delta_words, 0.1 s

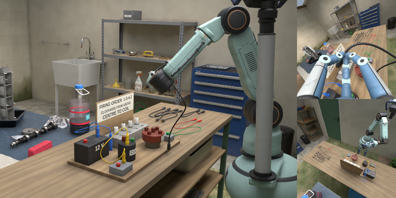R 43 268 1439, -5 19 98, 57 81 -12, 0, tips 0 -12 148, 4 2 148, -5 2 149. Base. Camera 1491, 1 24 97, 100 -3 0

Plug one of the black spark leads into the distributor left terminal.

R left 1 down 32 near 2 tipaway 3 ccw 3 tipright 12 open 61t500538470i457475448m545476447 B500500500
